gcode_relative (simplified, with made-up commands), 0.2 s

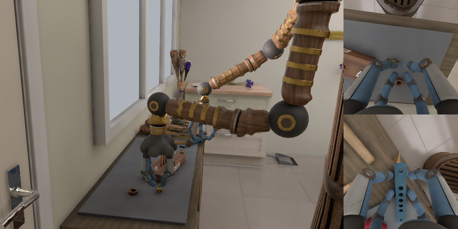R 609 -442 29, 0 0 -100, -49 87 0, 63, tips 0 -41 179, 42 0 179, 0 42 179, -42 0 179. L 533 243 74, -1 0 -100, -94 35 1, 28, tips 0 23 179, 23 0 178, 0 -24 179, -24 0 179. Base. Camera 68 1138 568, 41 -88 -24, -90 -43 3

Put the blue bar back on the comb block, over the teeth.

T1 G91 G1 X3.9 Y11.5 Z-1.2 A0.0 B0.0 C0.0 S63.5
T2 G91 G1 X0.0 Y0.0 Z0.0 A0.0 B0.0 C0.0 S28.1
